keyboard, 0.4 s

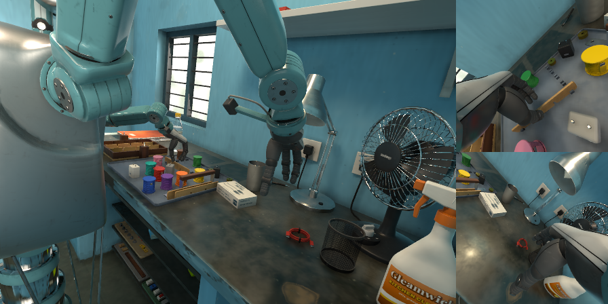R 127 171 452, 0 100 0, 60 0 80, 96, tips 15 -12 123, 21 106 124, 4 106 125. L -184 321 995, 0 100 0, -69 0 -72, 26, tips 15 -26 124, 21 -67 125, 4 -68 125. Base. Camera 376, 3 25 97, 99 -13 0

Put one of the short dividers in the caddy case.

L> f20 s1 x11 thumb 0 -5 0 index 0 6 0 middle 0 6 0
